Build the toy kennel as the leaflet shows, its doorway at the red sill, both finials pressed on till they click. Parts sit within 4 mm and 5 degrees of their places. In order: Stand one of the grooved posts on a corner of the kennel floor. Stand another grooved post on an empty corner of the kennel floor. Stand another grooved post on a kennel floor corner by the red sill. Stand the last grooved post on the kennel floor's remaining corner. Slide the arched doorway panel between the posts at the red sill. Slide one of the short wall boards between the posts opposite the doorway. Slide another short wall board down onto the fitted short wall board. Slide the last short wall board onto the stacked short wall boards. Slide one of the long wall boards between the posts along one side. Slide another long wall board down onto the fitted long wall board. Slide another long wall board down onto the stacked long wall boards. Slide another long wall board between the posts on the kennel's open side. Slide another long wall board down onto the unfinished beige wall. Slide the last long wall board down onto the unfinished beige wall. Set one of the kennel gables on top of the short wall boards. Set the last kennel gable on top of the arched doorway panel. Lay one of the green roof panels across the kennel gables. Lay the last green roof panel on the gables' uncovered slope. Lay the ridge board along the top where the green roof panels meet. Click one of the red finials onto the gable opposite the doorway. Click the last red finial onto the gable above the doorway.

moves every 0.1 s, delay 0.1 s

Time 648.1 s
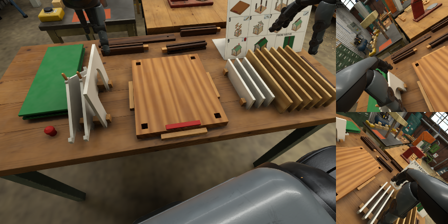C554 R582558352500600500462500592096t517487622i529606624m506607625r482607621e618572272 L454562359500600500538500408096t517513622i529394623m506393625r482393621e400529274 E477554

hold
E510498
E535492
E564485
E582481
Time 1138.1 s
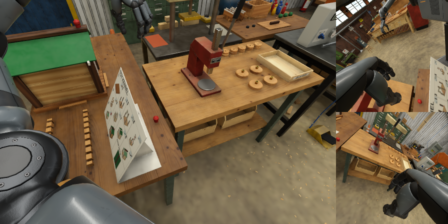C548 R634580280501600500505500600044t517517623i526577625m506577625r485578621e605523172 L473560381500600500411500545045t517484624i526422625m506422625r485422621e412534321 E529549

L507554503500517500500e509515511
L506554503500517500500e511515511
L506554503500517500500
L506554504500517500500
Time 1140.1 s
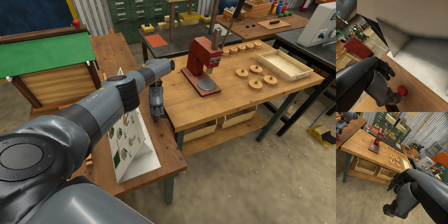C548 R634580280501600500505500600044t517517623i526577625m506577625r485578621e605523172 L483656387500600500488500599046t517484624i526422625m506422625r485422621e467577333 E529549

hold
hold
hold
L501499500
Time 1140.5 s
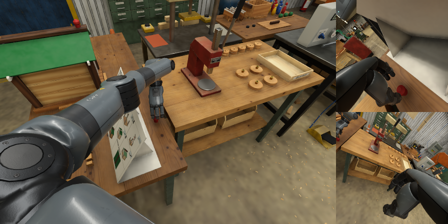C548 R634580280501600500505500600044t517517623i526577625m506577625r485578621e605523171 L483656387500600500488500599046t517484624i526422625m506422625r485422621e467577333 E529549

L501499500
L501499500
hold
hold
L501492502500496500500e490500503
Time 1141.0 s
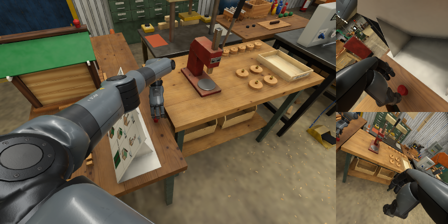C548 R634580280501600500505500600044t517517623i526577625m506577625r485578621e605523172 L484656387500600500488500599046t517484624i526422625m506422625r485422621e467576333 E529549

L502483504500491500500e475497505
L502474507500486500500e469494504
L502468507500483500500e469492505
L503464508500482500500
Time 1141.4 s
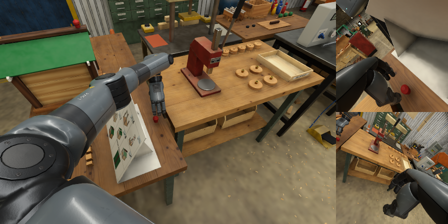C548 R634580280501600500505500600044t517517623i526577625m506577625r485578621e605523172 L485648390500600500473500596046t517484624i526422625m506422625r485422621e456574335 E529549

L504464508500482500500
L504465508499481499500
L504464509500481499500
L504464509500481500500
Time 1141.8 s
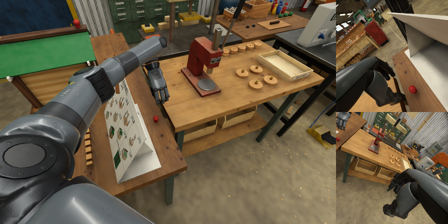C548 R634581280500600500505500600044t517517623i526577625m506577625r485578621e605523172 L486632393500600500447500585046t517484624i526422625m506422625r485422621e446570335 E529549

L504464509500482500500
L504465509500482499500
L504464508500481499500
L504464508499481500500e485484499
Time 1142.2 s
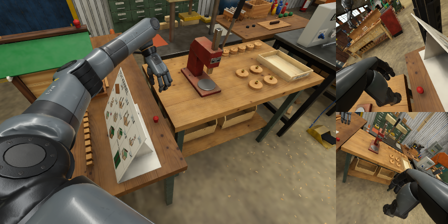C548 R634580280501600500505500600044t517517623i526577625m506577625r485578621e605523172 L488617397500600500426500567046t517484624i526422625m506422625r485422621e439566335 E529549

L503465509499482500500e488483499
L503464509500482500500e489487499
L504464509500482500500
L504465509500481500500
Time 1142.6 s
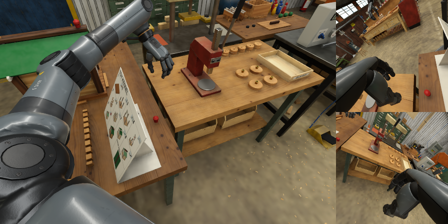C548 R634580280501600500505500600044t517517623i526577625m506577625r485578621e605523172 L490601401500600500410500544046t517484624i526422625m506422625r485422621e435559335 E529549

L504465509500481500500
L503465508500482500500
L502466506500482499500
L494476498501481499500
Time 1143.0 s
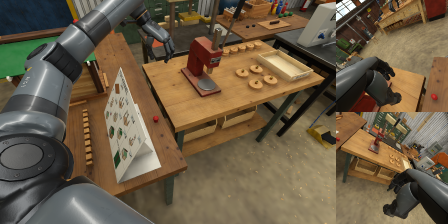C548 R634580280501600500505500600044t517517623i526577625m506577625r485578621e605523171 L491586404500600499402500518046t517484624i526422625m506422625r485422621e431554334 E529549

L485487487500481500500
L477494478500482500500e451491474
L475498474500482500500e451482468
L477500470500482500500e454476463
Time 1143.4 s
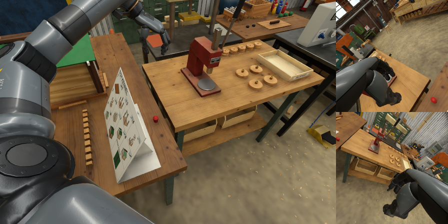C548 R634580280500600500505500600044t517517623i526577625m506577625r485578621e605523171 L484580398500600500401500490046t517484624i526422625m506422625r485422621e412550323 E529549

L480500468499482499500
L482500468499482499500
L482500468500482500500
L483500468500482500500
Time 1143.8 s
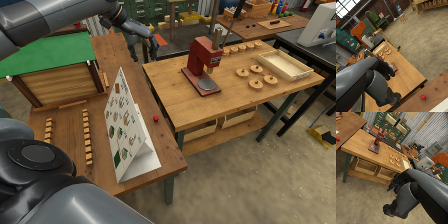C548 R634580280501600500505500600044t517517623i526577625m506577625r485578621e605523171 L476580385501600500407501463046t517484624i526422625m506422625r485422621e398532305 E529549

L483499470500483500500
L485499476499486500500
L489499483499490500500
L494500492500495500500
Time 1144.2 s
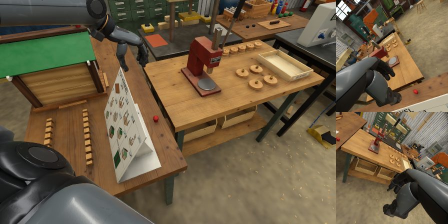C548 R634580280501600500505500600044t517517623i526577625m506577625r485578621e605523172 L469580373501600500418501443046t517484624i526422625m506422625r485422621e400511289 E529549

hold
hold
hold
hold
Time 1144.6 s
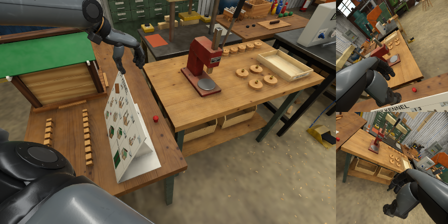C548 R634580280501600500505500600044t517517623i526577625m506577625r485578621e605523171 L468581372501600500420501440046t517484624i526422625m506422625r485422621e400510287 E529549

hold
hold
hold
L499500500
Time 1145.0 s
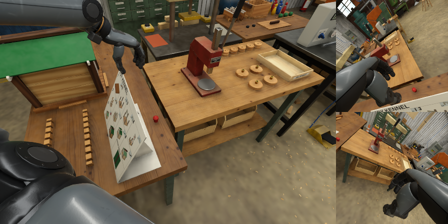C548 R634580280501600500505500600044t517517623i526577625m506577625r485578621e605523172 L468580372501600500420501441046t517484624i526422625m506422625r485422621e400510287 E529549

hold
hold
hold
B500500504
B500500516
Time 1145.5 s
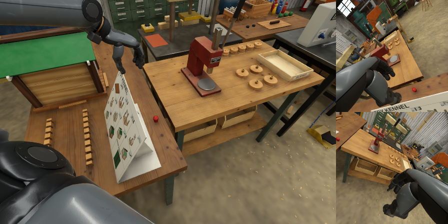C548 R634580280501600500505500600044t517517623i526577625m506577625r485578621e605523172 L468580372501600500420501441046t517484624i526422625m506422625r485422621e400510287 E529549

B499500535
R498500502 L498500500 B499500553
R497499502 B500500563
L497500500500499500500 B501500566
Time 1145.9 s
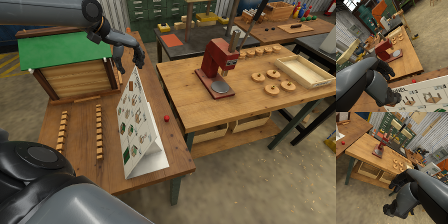C548 R634580280500600500505500600044t517517623i526577625m506577625r485578621e605523172 L468580372501600500420500441046t517484624i526422625m506422625r485422621e400510287 E529549

B500500566
B500500560
B501500549
B502500532
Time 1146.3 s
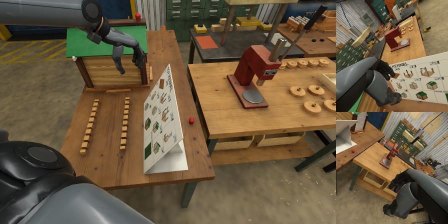C548 R634580280501600500505500600044t517517623i526577625m506577625r485578621e605523172 L468580372501600500420500440046t517484624i526422625m506422625r485422621e401510286 E529549

R501500499 L501500500 B501500515
R502501499 L503500501500501500500
hold
hold
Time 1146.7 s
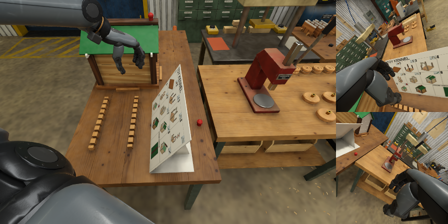C548 R634580280501600500505500600044t517517623i526577625m506577625r485578621e605523171 L468580372501600500420501441046t517484624i526422625m506422625r485422621e400510287 E529549

hold
R499499500
hold
hold
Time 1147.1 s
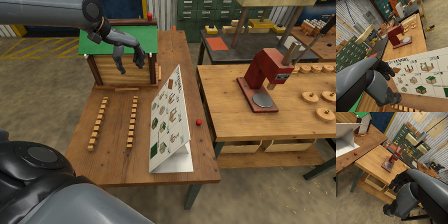C548 R634580280501600500505500600044t517517623i526577625m506577625r485578621e605523171 L468580372501600500420501441046t517484624i526422625m506422625r485422621e400510287 E529549

hold
hold
R500504500e500504500 L500503500e500504500
R500511500e500511500 L500511500e500511500
R500519500e500518500 L500520500e500518500
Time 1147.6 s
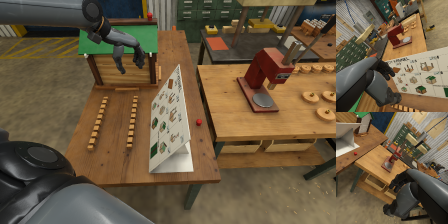C548 R634580280501600500505500600044t517517623i526577625m506577625r485578621e605523172 L468580372501600500420501441046t517484624i526422625m506422625r485422621e400510287 E529549

R500524500e500521500 L500525500e500522501
R500526500e500522500 L500526500e500522501
R500524500e500521500 L500524500e500522501
R500521500e500521500 L500521500e500521500
